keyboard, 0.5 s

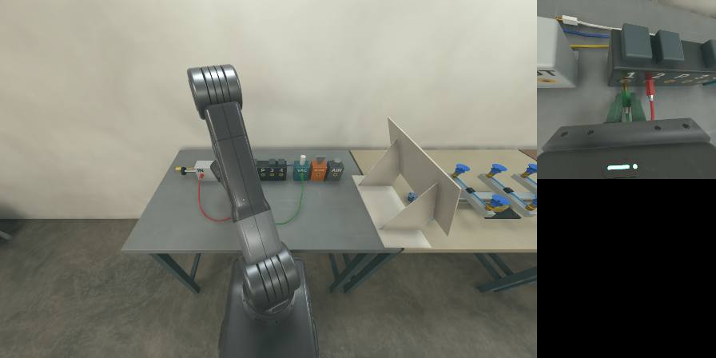R -126 654 656, 26 79 55, 95 -31 0, 14. Base. Head 0 45. Camera 707, 0 71 71, 100 0 0

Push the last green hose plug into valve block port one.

> r1 w22 x14
